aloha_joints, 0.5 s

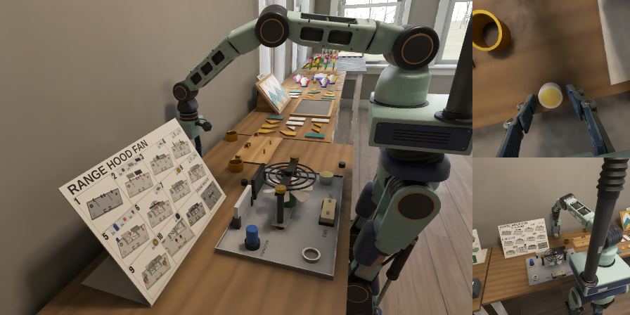R joints -14 74 -15 55 18 53 -2, 675 85 39, 0 0 -100, -1 100 0, 62. Torso joints 443. Base. Camera 147 931 535, 35 -83 -44, -93 -37 -5
[-0.251, 1.293, -0.261, 0.961, 0.315, 0.920, -0.027, 0.45, 0.443, 0.000, 0.000, 0.000]

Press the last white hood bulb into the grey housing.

[-0.251, 1.300, -0.259, 0.962, 0.316, 0.909, -0.028, 0.25, 0.443, 0.000, 0.000, 0.000]
